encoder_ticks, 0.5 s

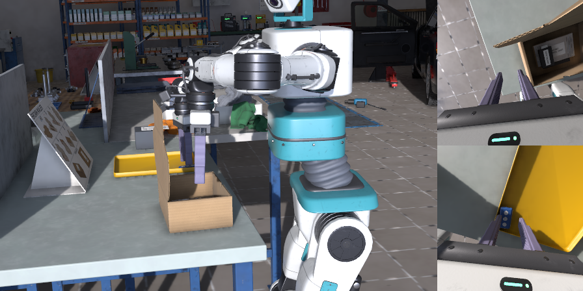R joints 99 77 -122 104 87 -68 7, 390 -434 838, -1 0 -100, 33 -94 0, 45. L joints 102 62 -100 135 91 -85 73, 333 225 962, 6 0 -100, 1 -100 0, 40. Torso joints 386. Base. Camera 306 1618 1355, -1 -97 -22, -100 2 -4
3176,2926,662,3227,3034,1278,2129,45,3204,2751,907,3588,3081,1079,2883,40,386,0,0,2048

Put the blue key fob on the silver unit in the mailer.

3158,2918,661,3207,3033,1301,2119,45,3204,2750,907,3587,3081,1078,2883,40,386,0,0,2048
